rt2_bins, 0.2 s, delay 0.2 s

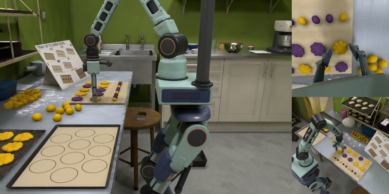R 413 -112 38, 0 0 -100, -19 98 0, 72. Base. Camera 168 1157 419, -1 -96 -29, -100 1 1

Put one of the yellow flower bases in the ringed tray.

0 128 128 126 128 128 128 122 128 128 128
